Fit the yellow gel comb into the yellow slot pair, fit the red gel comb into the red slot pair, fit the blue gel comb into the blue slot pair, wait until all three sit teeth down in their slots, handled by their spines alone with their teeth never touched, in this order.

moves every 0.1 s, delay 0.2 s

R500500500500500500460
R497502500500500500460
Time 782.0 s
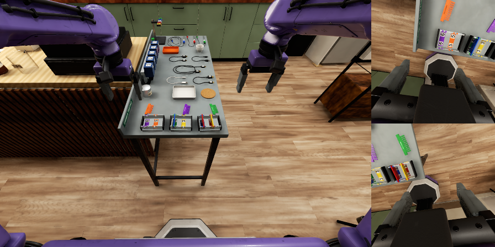C551 R555588358500600500600500500094e561514276 L442592353500600500600500500094e429512274

R493505500500499500460
R484511501500499500470
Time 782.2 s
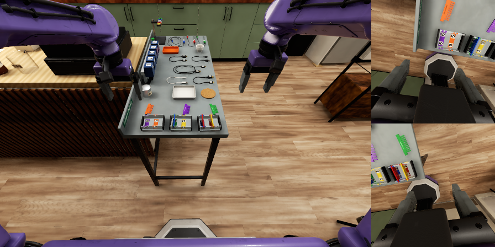C551 R555588358500600500600500500054e561514276 L442592353500600500600500500094e429512274

R475518502
R465527503500499500500
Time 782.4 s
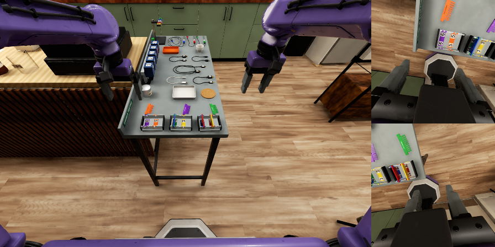C551 R553589358500600500600500501024e560514277 L442592353500600500600500500094e429512274

R458535503
R455542503
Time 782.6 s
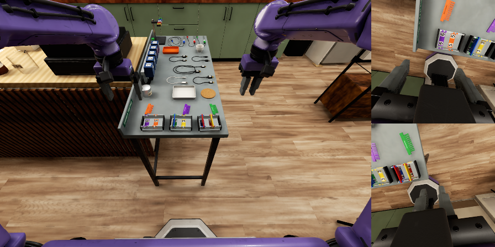C551 R547594359500600500600500501024e557515279 L442592353500600500600500500094e429512274

R455546503500499500500
R461547503
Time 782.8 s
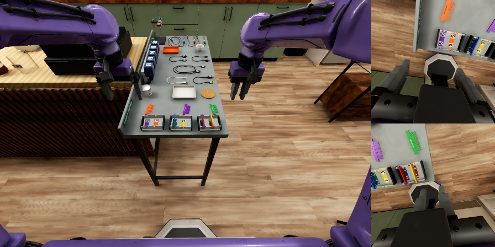C551 R539601359500600500600500502024e552517281 L442592353500600500600500500094e429512274

R468546502
R479542502501499501500
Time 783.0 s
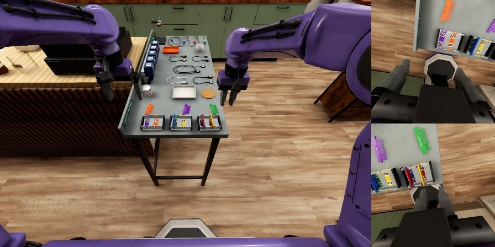C551 R531610360501600499600499502024e548521285 L442592353500600500600500500094e429512274

R487536501
R494527500
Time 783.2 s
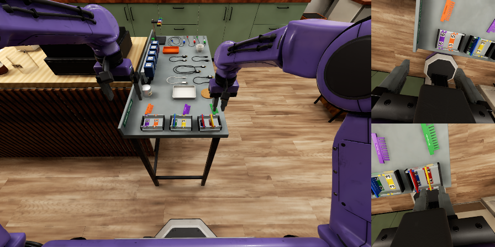C551 R527618360500600499600500503024e545524288 L442592353500600500600500500094e429512274

R498519500
R500511500
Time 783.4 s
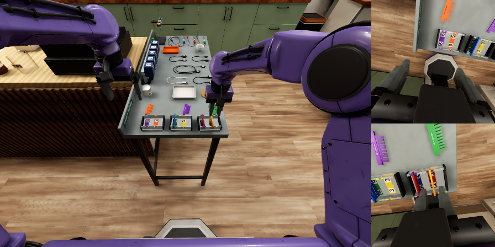C551 R525623360500600500600500503024e544526290 L442592353500600500600500500094e429512274

hold
hold
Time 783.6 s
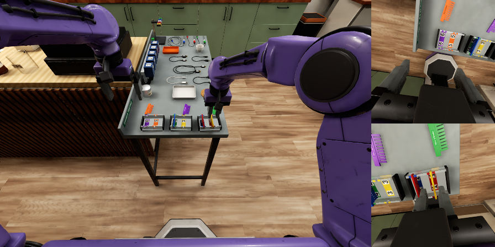C551 R525626360500600500600500503024e544527291 L442592353500600500600500500094e429512274

hold
R500505500
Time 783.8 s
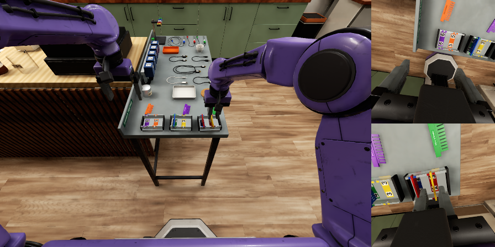C551 R525626360500600500600500503024e544527291 L442592353500600500600500500094e429512274

R501512500500499499500
R501516500
R500515500
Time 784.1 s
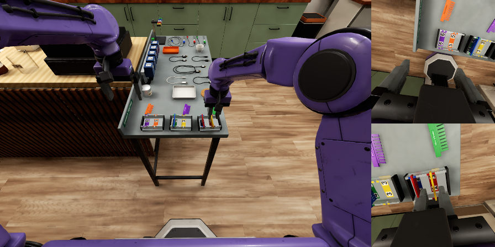C551 R525627360500600500600500503024e543528292 L442592353500600500600500500094e429512274

R500512500
R500509500
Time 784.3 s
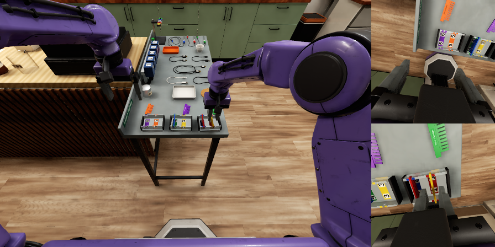C551 R525630360501600500600499504024e543529293 L442592353500600500600500500094e429512274

R500505500
hold
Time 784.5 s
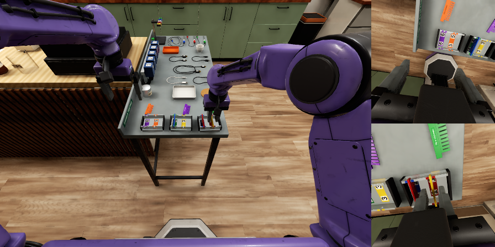C551 R525632360501600500600499504024e543530293 L442592353500600500600500500094e429512274

hold
hold
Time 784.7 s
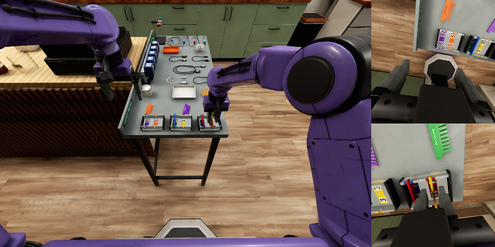C551 R525633360501600500600499504024e543530294 L442592353500600500600500500094e429512274

R500500500500500500476
hold
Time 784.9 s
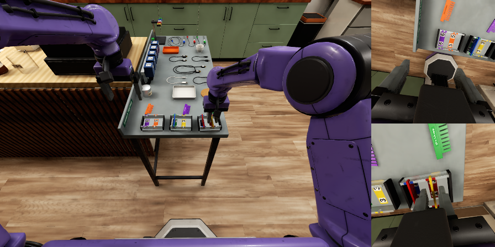C551 R525633360501600500600499504024e543530294 L442592353500600500600500500094e429512274

hold
hold
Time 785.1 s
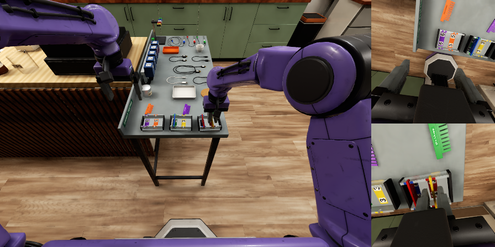C551 R525633360501600500600499504003e543530294 L442592353500600500600500500094e429512274

R501499500
R501495500
R500489500
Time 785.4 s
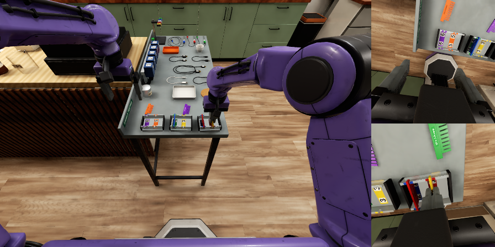C551 R525633360501600500600499504003e543530294 L442592353500600500600500500094e429512274

R499478499500501500500
R495469499500502500500
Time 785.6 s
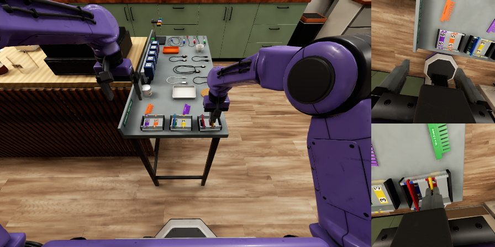C551 R525632360501600500600499504003e543530293 L442592353500600500600500500094e429512274

R480467499500503501500
R463471500
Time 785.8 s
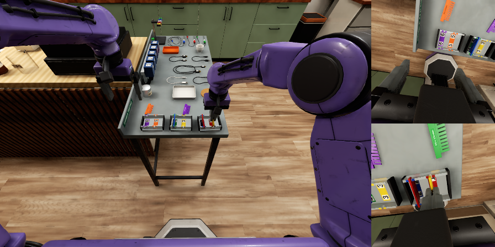C551 R525627360501600500600499503003e543527291 L442592353500600500600500500094e429512274

R449482500499502500500e484505500
R443491500499502500500e486512507
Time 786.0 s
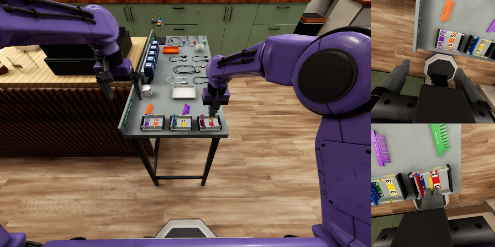C551 R519621360500600500600500501003e540526290 L442592353500600500600500500094e429512274

R446501500e490517511
R453506500500502501500e492518512
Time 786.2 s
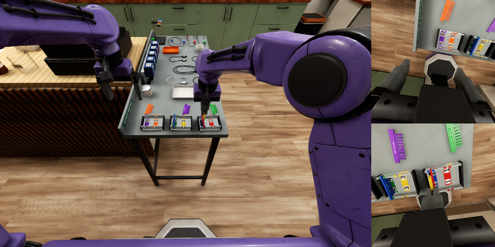C551 R509619360501600500600499500003e538528290 L442592353500600500600500500094e429512274

R464511500500503501500e495518512
R474513500e497516511
